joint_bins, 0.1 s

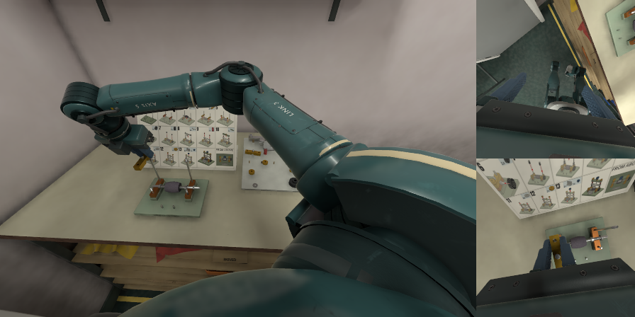R joints 102 16 -99 78 -101 93 106, 574 -103 1022, 30 -29 -91, -71 -70 -1, 18. L joints 136 50 -98 121 130 -98 72, 305 177 1165, 0 0 -100, 0 -100 0, 110. Torso joints 389. Base. Head -42 40. Camera 93 -57 1327, 57 -51 -64, -67 -74 0

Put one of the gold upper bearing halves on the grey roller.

127 128 128 128 128 127 128 0 128 128 128 128 128 128 128 255 128 128 128 128 128 128
